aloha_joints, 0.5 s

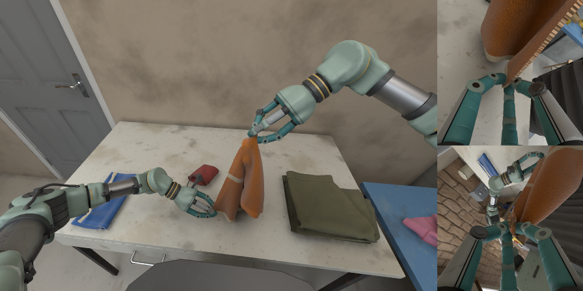R joints 88 37 -71 94 -81 89 1, 480 -43 1200, -20 72 -67, -89 -42 -19, 1, tips 0 -5 146, 4 11 147, -8 -1 146. L joints 52 41 -83 85 -67 54 -130, 443 66 855, -12 -84 -52, -50 -41 76, 0, tips 0 4 148, 11 -9 148, -4 -5 148. Torso joints 448. Base. Head 6 42. Camera 110 9 1490, 74 8 -67, 10 -99 0
[0.904, 0.716, -1.456, 1.480, -1.161, 0.940, -2.266, 0.00, 0.000, 0.004, 0.148, 0.011, -0.009, 0.148, -0.004, -0.005, 0.148, 1.543, 0.652, -1.239, 1.637, -1.415, 1.561, 0.012, 0.01, 0.000, -0.005, 0.146, 0.004, 0.011, 0.147, -0.008, -0.001, 0.146, 0.448, 0.000, 0.000, 0.000, 0.104, 0.733]

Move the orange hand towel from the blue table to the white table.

[0.905, 0.712, -1.455, 1.469, -1.159, 0.946, -2.273, 0.30, 0.000, -0.027, 0.125, -0.024, 0.014, 0.116, 0.029, 0.017, 0.115, 1.544, 0.652, -1.240, 1.636, -1.414, 1.563, 0.010, 0.26, 0.000, 0.021, 0.128, -0.025, -0.014, 0.117, 0.026, -0.014, 0.117, 0.448, 0.000, 0.000, 0.000, 0.104, 0.733]
